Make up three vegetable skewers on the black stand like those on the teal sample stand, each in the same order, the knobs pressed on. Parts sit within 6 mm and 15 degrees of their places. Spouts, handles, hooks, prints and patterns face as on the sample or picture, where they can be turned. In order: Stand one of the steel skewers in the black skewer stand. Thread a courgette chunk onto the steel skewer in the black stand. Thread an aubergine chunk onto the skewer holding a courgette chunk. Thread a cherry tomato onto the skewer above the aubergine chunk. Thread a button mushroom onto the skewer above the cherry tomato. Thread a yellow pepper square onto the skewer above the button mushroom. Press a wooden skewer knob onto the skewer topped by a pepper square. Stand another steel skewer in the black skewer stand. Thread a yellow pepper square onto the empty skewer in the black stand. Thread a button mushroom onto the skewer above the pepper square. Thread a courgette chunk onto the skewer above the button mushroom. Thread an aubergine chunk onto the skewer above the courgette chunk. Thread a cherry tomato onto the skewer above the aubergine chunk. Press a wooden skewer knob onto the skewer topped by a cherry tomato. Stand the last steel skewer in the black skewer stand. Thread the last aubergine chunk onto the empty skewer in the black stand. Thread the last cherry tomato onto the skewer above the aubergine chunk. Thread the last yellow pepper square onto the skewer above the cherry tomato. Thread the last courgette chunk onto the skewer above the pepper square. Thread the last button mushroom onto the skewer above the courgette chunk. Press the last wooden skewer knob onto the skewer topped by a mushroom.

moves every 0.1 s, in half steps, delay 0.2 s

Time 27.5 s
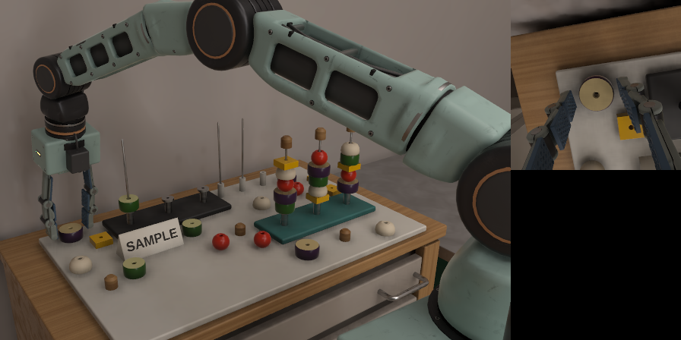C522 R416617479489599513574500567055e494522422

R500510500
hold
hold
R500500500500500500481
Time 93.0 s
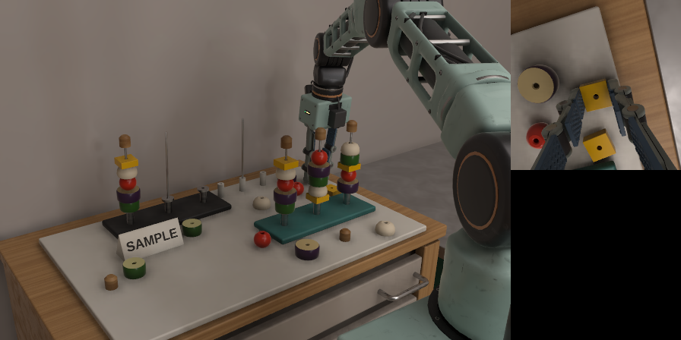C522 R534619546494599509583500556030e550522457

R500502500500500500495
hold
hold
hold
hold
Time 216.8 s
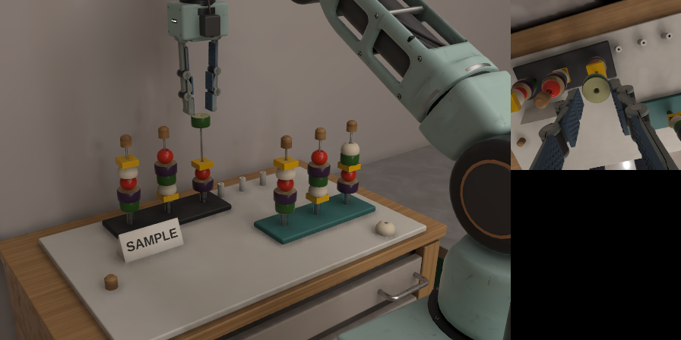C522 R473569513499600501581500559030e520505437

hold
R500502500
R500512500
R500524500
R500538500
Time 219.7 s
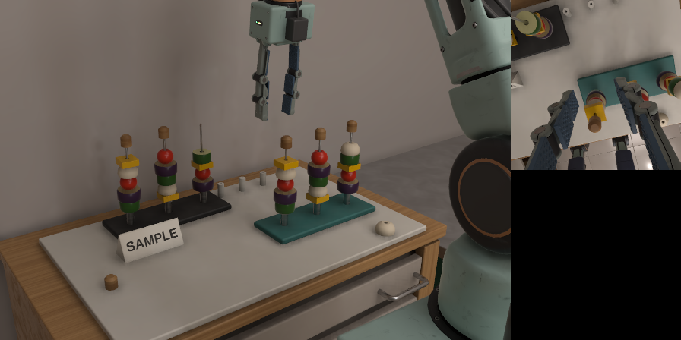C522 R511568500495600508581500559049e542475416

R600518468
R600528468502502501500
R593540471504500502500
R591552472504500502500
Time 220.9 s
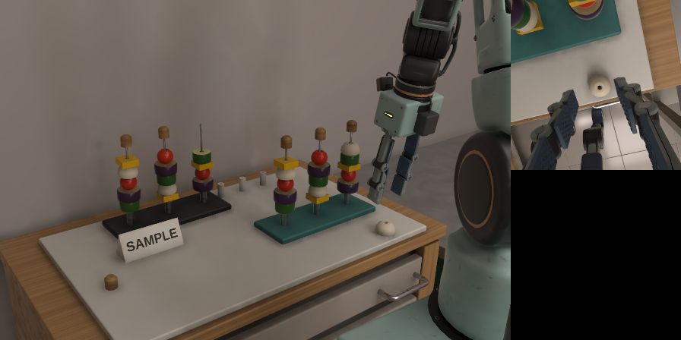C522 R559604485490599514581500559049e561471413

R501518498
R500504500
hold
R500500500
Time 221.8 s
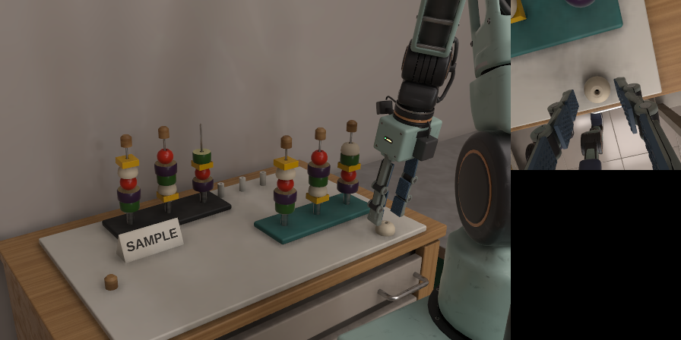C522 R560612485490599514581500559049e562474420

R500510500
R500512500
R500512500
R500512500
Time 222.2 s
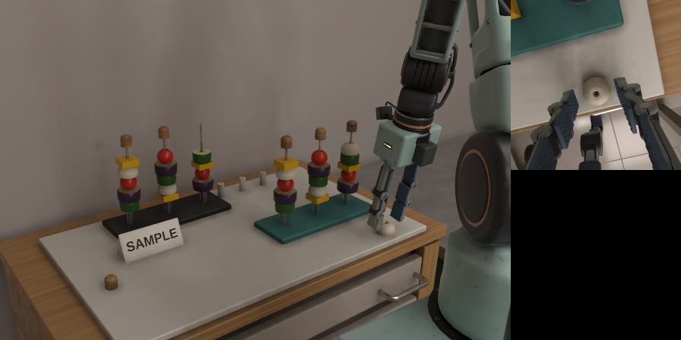C522 R560615485490599514581500559049e562476422

R500510500
R500510500
R500510500
hold
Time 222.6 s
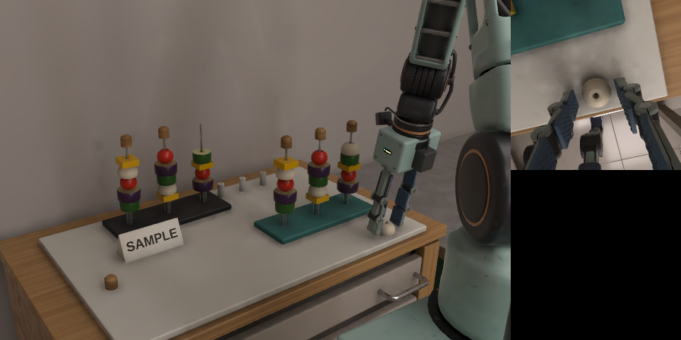C522 R560617485490599514581500559049e562477424

hold
R501502498502500501489
hold
R502500501500500500500
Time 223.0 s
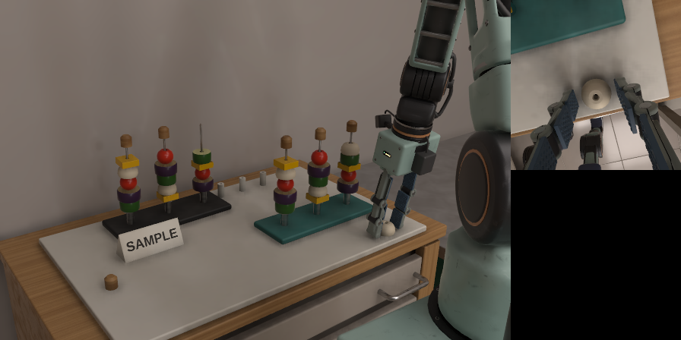C522 R560618485490599514581500559049e562477424

hold
hold
hold
hold
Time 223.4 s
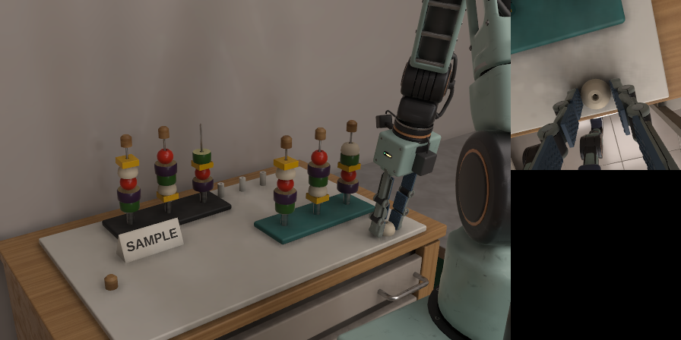C522 R560619485490598514581500559038e563477424

hold
R500500500500500500497
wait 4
R500484500
R498466499
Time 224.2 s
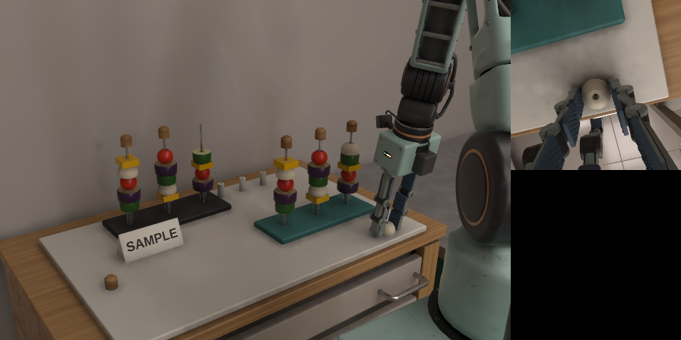C522 R560619485490598514581500559035e563477424

R498442499
R495422502
R488406505
R483400506
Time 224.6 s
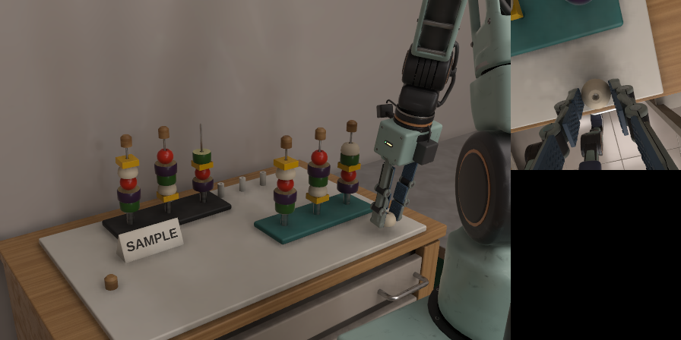C522 R560612485490598514581500559035e562474419

R475402509
R465404510
R453410515
R442418518
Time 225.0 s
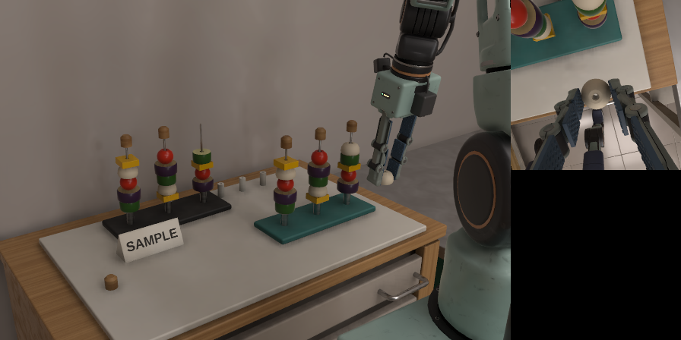C522 R556591486490598515581499559035e560468406

R430430523
R419440526
R410454530499500502500
R407468531
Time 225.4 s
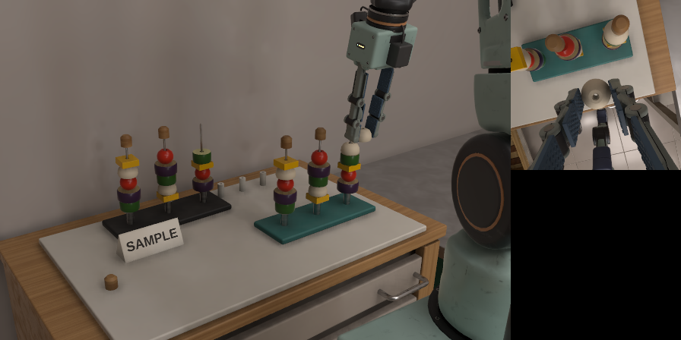C522 R545573490490598514581499559035e557466401

R405480532
R403488531
R399494534
R402500533
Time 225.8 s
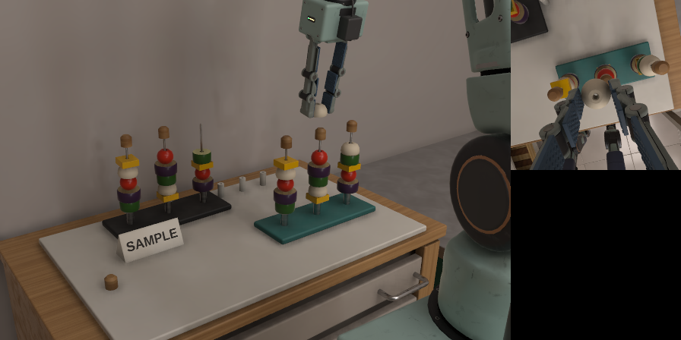C522 R525565496490599514581500559035e552468406

R400502532
R399500534
R402500533
R402500533
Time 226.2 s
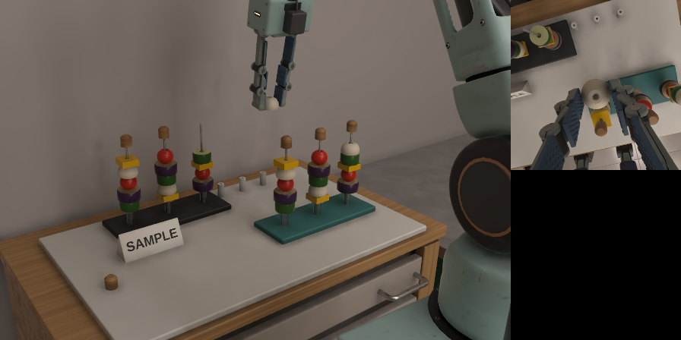C522 R503564504490599513581500559035e542474415

R408500530
R419500526
R442500518
R464500512
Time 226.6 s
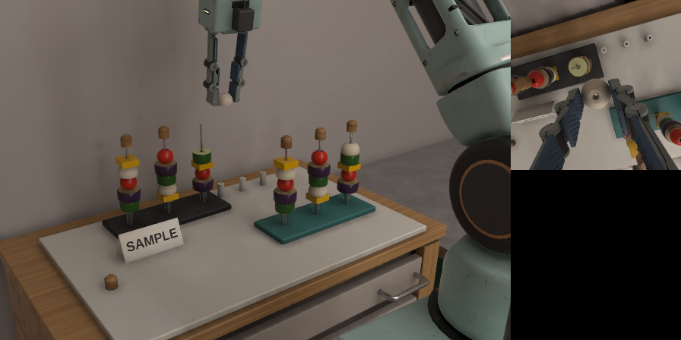C522 R482564511490599513581500559035e531485424

R484500507
hold
hold
hold
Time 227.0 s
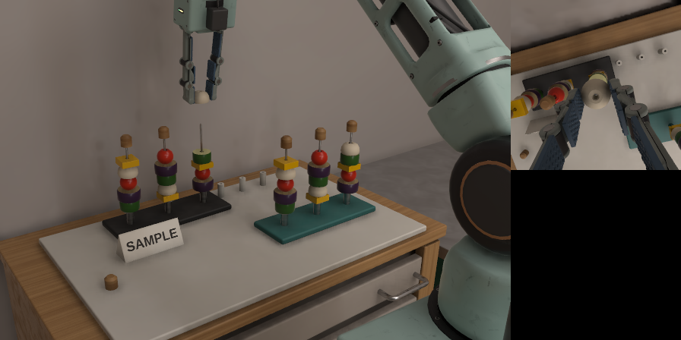C522 R473564514490599514581500559035e526491429

hold
R499512497
R500524496
R501530494
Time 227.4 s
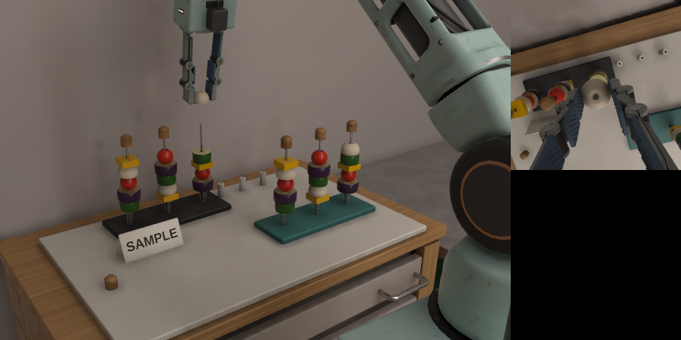C522 R473564514490598514581500559035e526491429

R502530496
R501528498
R501526498
R500520500
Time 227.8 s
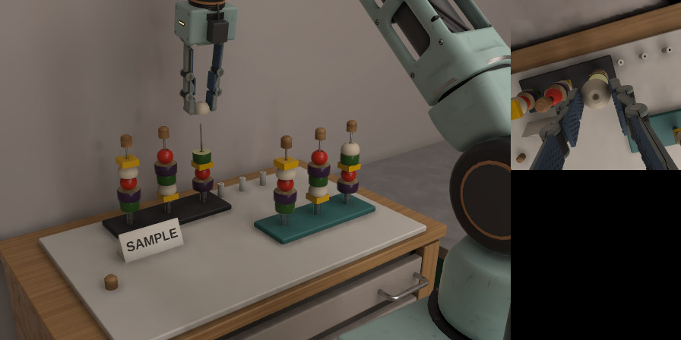C522 R474570513490598514581500559035e526490428

R500512500
R500510500
R500508500
hold
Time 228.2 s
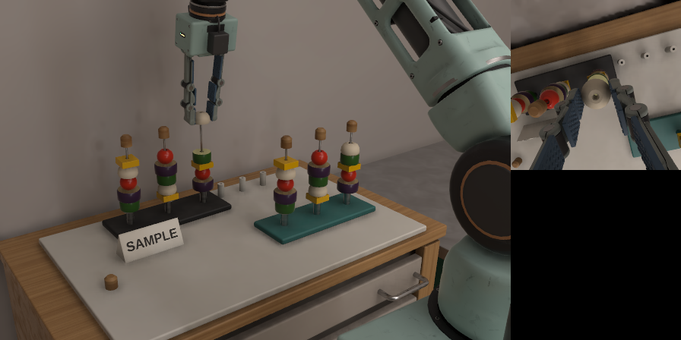C522 R474574513490598514581500559035e526491428

hold
hold
hold
R500500500500500500512
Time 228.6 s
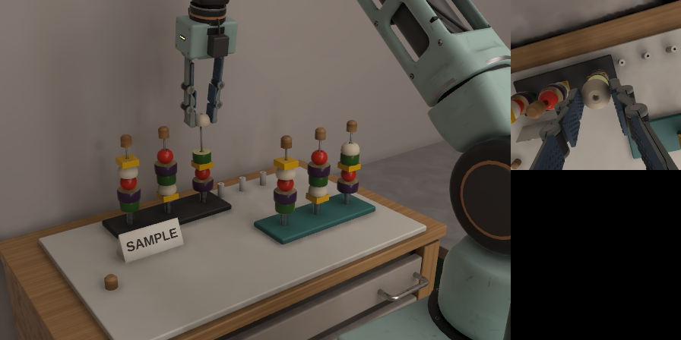C522 R474575513490598514581500559035e526491428

hold
hold
R500500500
R499494502496500498500
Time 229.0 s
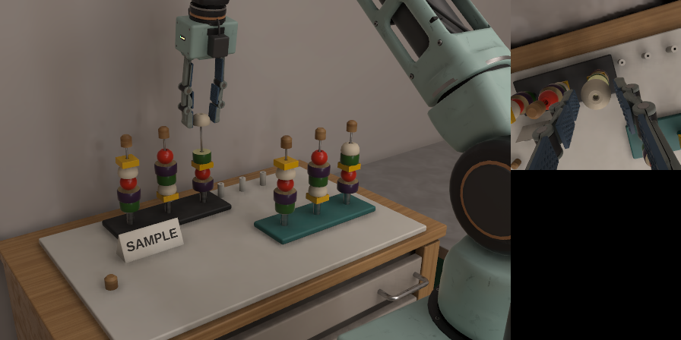C522 R474575513490598514581500559047e526491428

R499480502489500491500
R498474504483500489500
R496474503482500488500
R499480502487500491500
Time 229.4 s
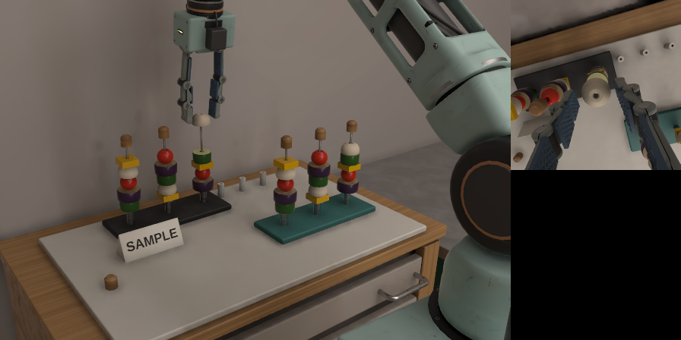C522 R473572513494599509581500559047e524494431

hold
hold
hold
R500500500
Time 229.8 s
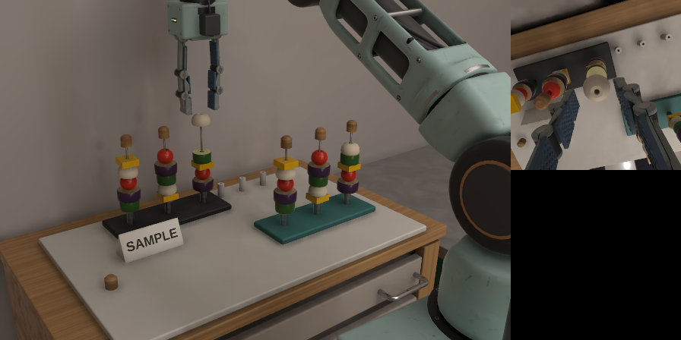C522 R473569513499600501581500559047e520505437

R500500500500500500462
hold
hold
hold
hold
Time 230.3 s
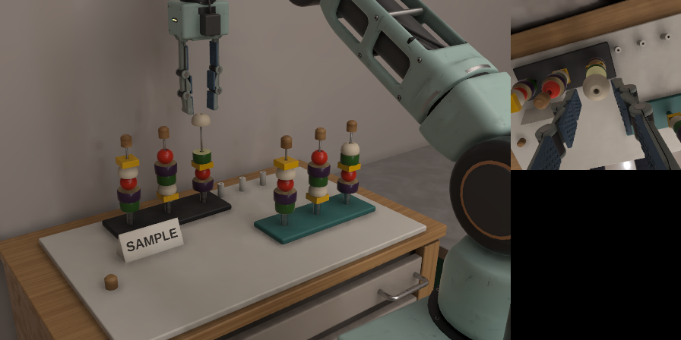C522 R473569513499600502581500559036e520505437

hold
R500504500
R501512498
R503516499
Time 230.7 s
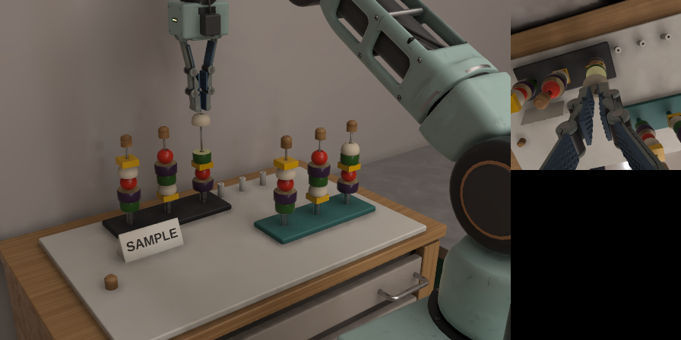C522 R473569513499600502581500559009e520505437

R502516501
R500514500
R500520500
R500526500
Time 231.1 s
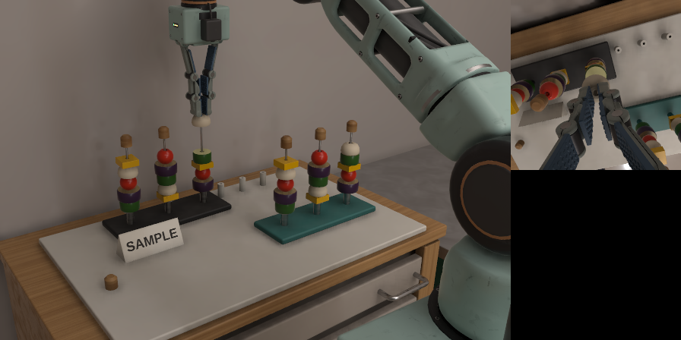C522 R474571513499600502581500559009e521505437

R500532500
R500542500
R500554500
R500556500
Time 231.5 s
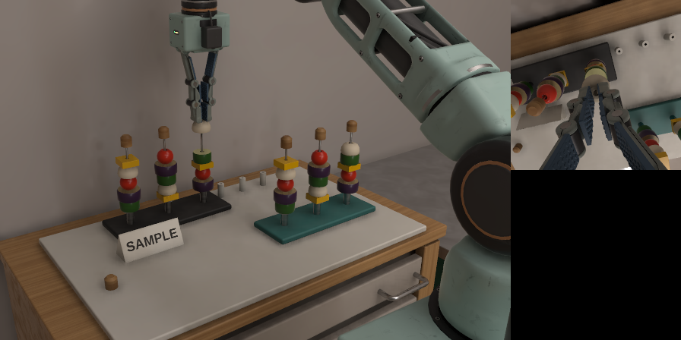C522 R474575513498600502581500559009e521504437

R500546500
R501530498
hold
hold
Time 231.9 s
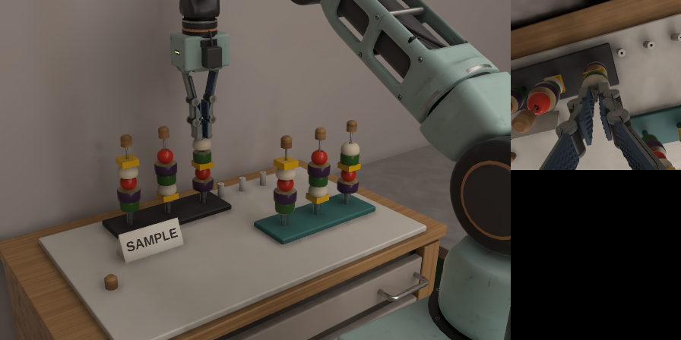C522 R474584513498600502581500559009e520505437

hold
R498490499498500499524
R497470496
R493442487
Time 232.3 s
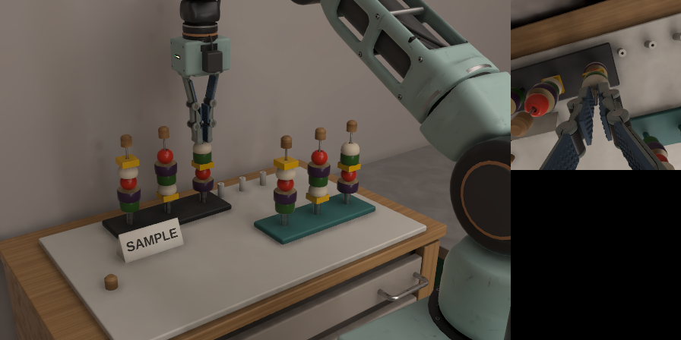C522 R474585513498600502581500559009e520505437

R489426471502500501500
R478436445504500502500
R470460422505500503500
R464490407505500503500
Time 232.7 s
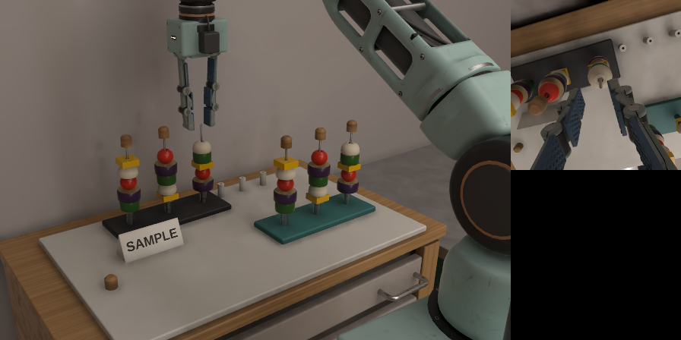C522 R472574510498600502581500559033e521501434

R462514404504500502500
R459528404503500504500
R460530403504500505500
R462530404504500505500
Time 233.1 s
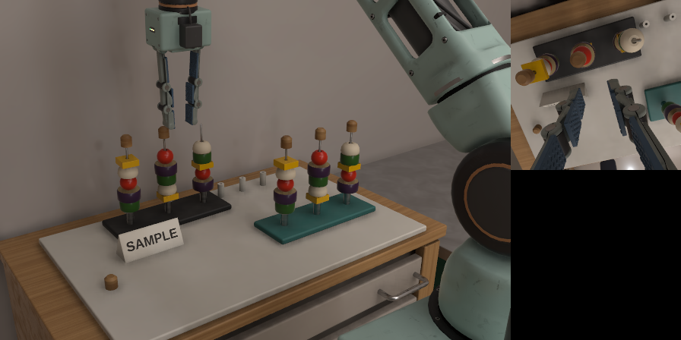C522 R465571491496600506581499559033e522486420

R462532404504500502500
R463540406504500502500
R462544408503500504500
R464552412503500504500
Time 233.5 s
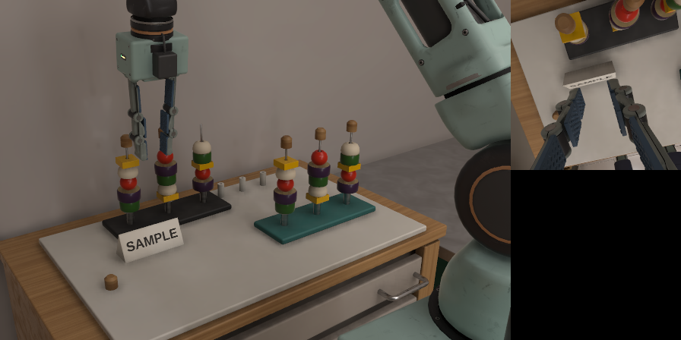C522 R457578470494599509581500559033e522479407

R467560418503500504500e476500464
R470572426503500504500
R475580438504500502500
R482584454
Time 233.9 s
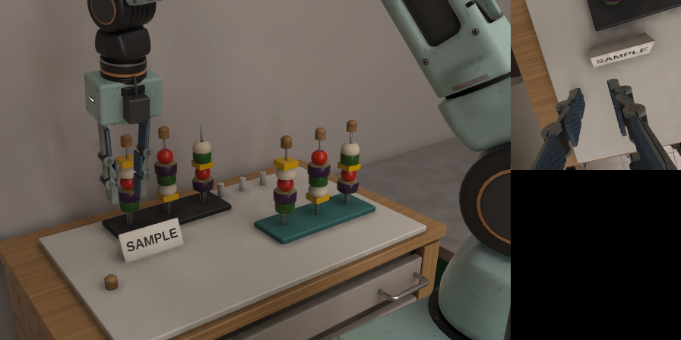C522 R449589451491599512581500559033e518477399

R487582470
R494562485
R498542495
R499520497501498503500
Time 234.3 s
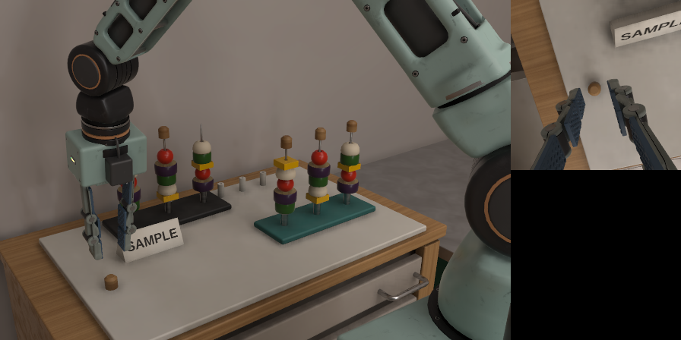C522 R444607441491599514581499559033e510482396

hold
hold
hold
hold
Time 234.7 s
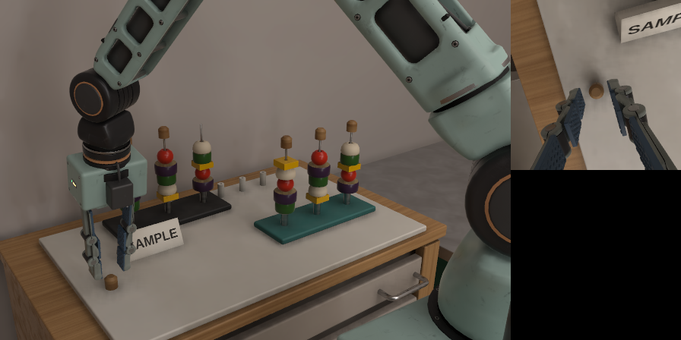C522 R444612440490598514581500559033e508484397

R500504500
R500510500
R500512500
R500512500
R500512500
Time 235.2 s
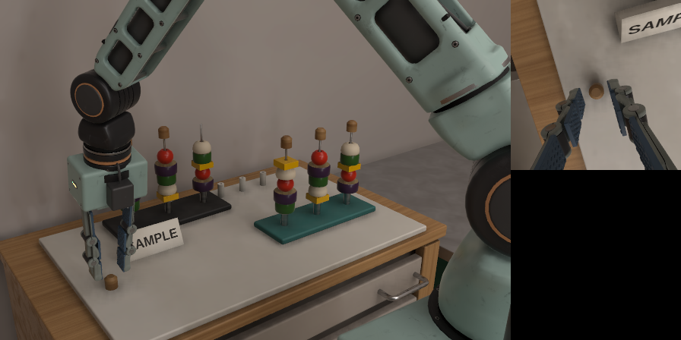C522 R444613440490598514581500559033e507485397

R500512500
R500510500
R500510500
R500512500
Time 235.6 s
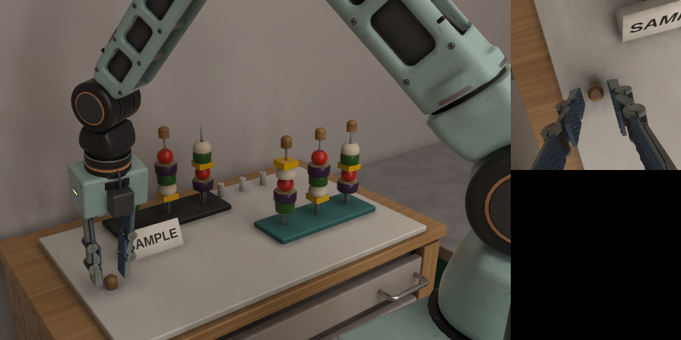C522 R444616440490598514581500559033e506486398

R500512500
R500510500
R500506500
hold
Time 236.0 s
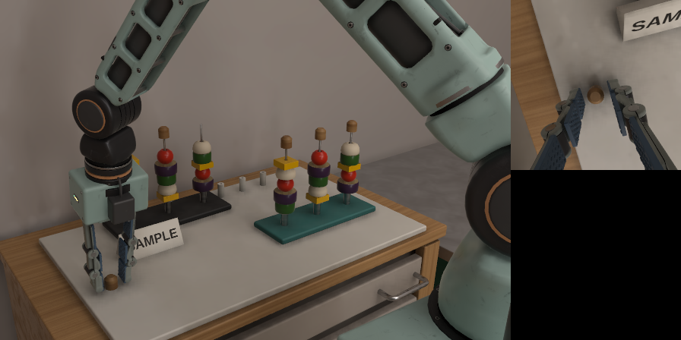C522 R444618440490598514581500559033e505487398

hold
R500500500500500500467
hold
hold
hold
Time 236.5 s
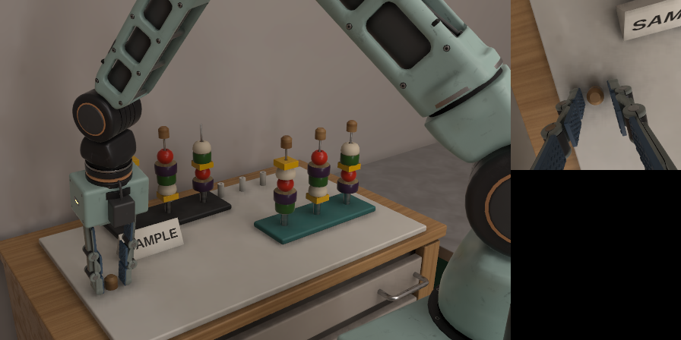C522 R444619440490598514581500559032e505487398

hold
hold
hold
hold
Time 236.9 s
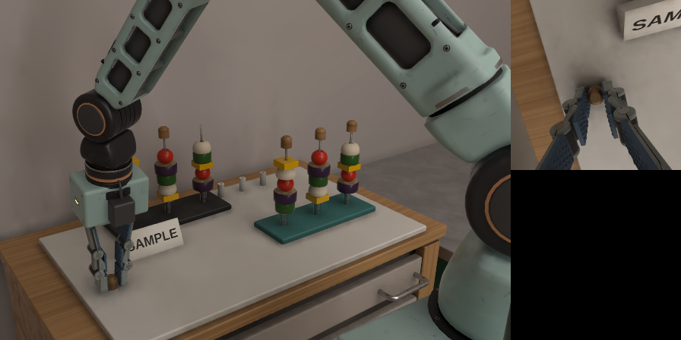C522 R444619440490598514581500559018e505487398

R500484500
R501464503
R503438506
R505422512
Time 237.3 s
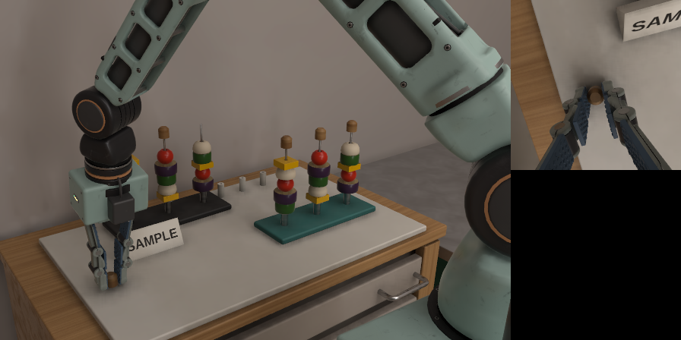C522 R444617440489598514581500559018e505487398

R509410525
R515408540
R522412555
R526420565
